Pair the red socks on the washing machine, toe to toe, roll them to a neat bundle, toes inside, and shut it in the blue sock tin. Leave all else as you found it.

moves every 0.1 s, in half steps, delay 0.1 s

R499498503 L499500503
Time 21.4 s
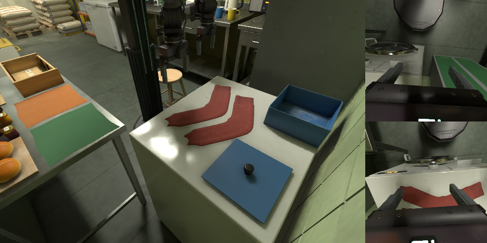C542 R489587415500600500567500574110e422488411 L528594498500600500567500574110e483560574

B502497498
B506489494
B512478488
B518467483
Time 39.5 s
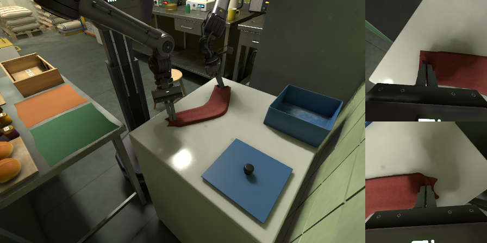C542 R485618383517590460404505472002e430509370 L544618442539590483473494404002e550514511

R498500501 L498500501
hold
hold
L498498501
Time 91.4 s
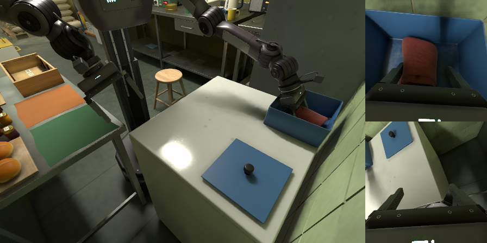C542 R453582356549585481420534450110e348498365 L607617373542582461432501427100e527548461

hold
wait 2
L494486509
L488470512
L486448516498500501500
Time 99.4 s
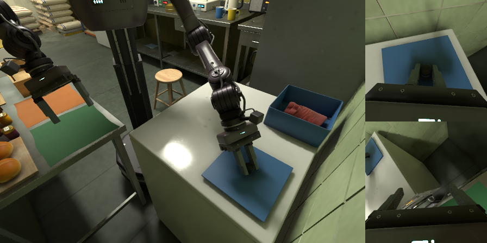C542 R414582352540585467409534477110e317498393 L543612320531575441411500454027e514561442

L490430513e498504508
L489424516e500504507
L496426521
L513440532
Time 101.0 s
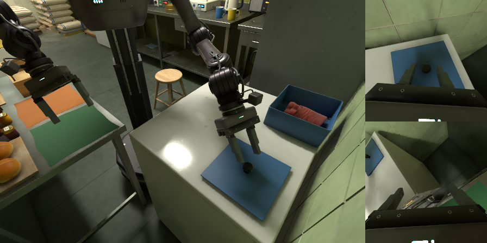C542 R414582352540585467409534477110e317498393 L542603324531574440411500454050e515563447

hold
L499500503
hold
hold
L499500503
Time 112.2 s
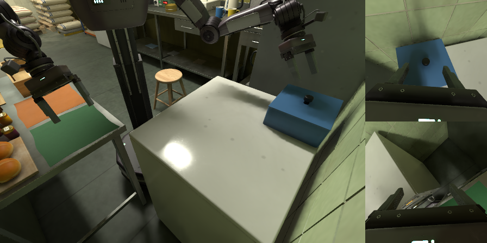C542 R414582353540585467409534477110e317498393 L600573388531574441412500453080e531558474

L490478513e519482519
L494492506
hold
hold
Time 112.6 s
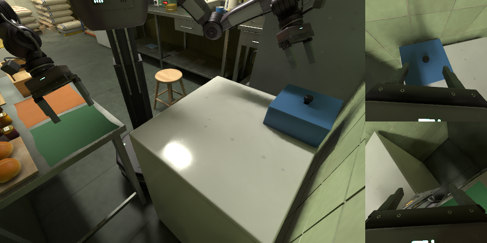C542 R415582353540585467409534477110e317498393 L599569391531575441411500453080e534556477

hold
hold
hold
hold
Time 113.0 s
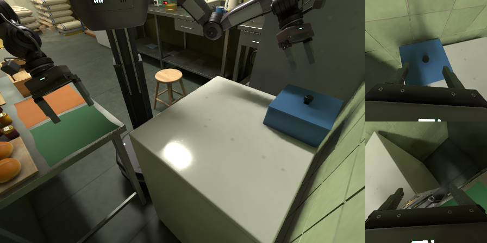C542 R415582353540585467409534477110e317498393 L599569391531575441411500454080e534556477

hold
hold
hold
hold
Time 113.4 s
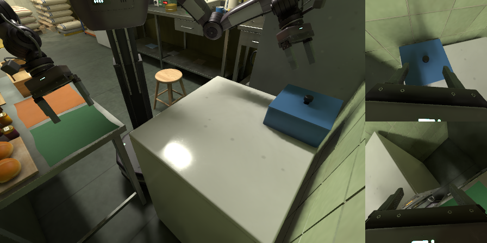C542 R415582353540585467409534477110e317498393 L599569391531575441411500454080e534556477

done
